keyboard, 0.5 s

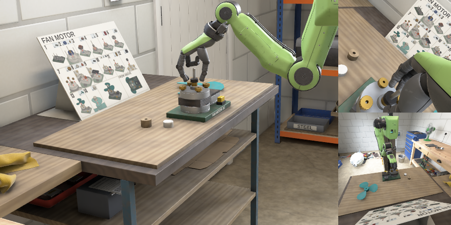R 62 356 1551, 0 100 0, -96 0 28, 34, tips 15 22 124, 24 71 125, 6 71 125, -10 40 64. Base. Camera 491, -1 29 96, 100 4 0

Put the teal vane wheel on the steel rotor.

> r38 middle 1 0 0 ring 0 0 1
